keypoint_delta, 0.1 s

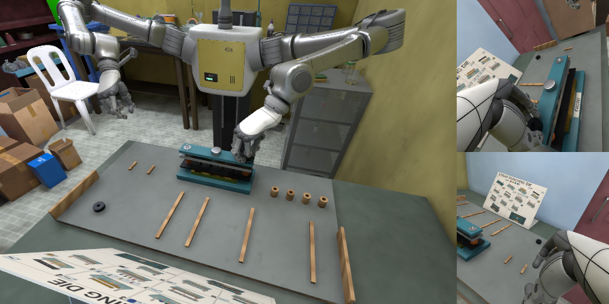R -329 365 645, 33 94 -9, -10 -6 -99, 16, tips 16 28 122, 17 74 124, 7 47 80, -11 44 71. L 60 393 477, 0 100 0, 86 0 50, 20, tips 15 -32 134, 26 -67 135, 7 -69 135, -11 -44 65. Base. Camera 517, 1 63 78, 100 -2 0

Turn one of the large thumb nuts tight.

R500500500i500500500m500500500r500500500 L500500499489500489512500512t504464485i497517494m499519491r500499498 B500500500
